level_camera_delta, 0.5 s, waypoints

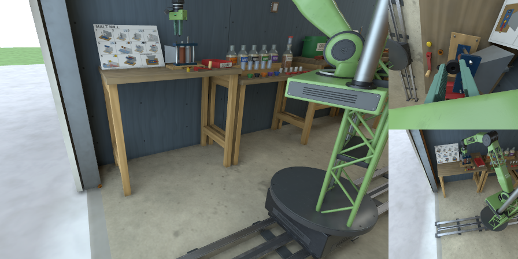R -99 14 1494, 0 100 0, -77 0 63, 27. Base. Camera 1018, 0 40 92, 100 -1 0

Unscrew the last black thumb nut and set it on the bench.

R515520457500568500473 B500500500
